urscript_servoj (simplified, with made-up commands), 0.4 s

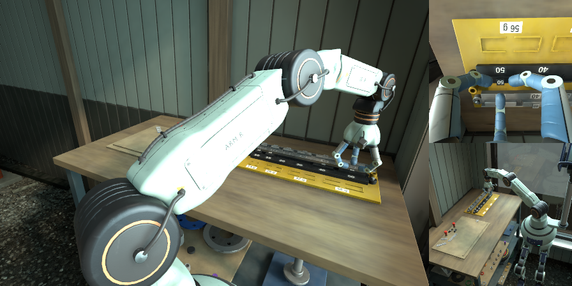R joints 117 62 47 10 77 -89, -335 -612 47, 0 0 -100, 86 -52 0, 32, tips 0 -23 133, 21 12 133, -21 12 133. Torso joints 166. Base. Camera -267 171 414, 43 -81 -40, -88 -47 0
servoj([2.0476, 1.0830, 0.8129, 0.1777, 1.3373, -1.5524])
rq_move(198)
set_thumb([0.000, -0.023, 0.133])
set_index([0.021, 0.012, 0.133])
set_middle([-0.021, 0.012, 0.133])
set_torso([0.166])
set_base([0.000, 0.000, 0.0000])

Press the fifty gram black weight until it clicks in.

servoj([2.0465, 1.0896, 0.8102, 0.1782, 1.3341, -1.5519])
rq_move(228)
set_thumb([0.000, -0.016, 0.133])
set_index([0.014, 0.008, 0.133])
set_middle([-0.012, 0.007, 0.133])
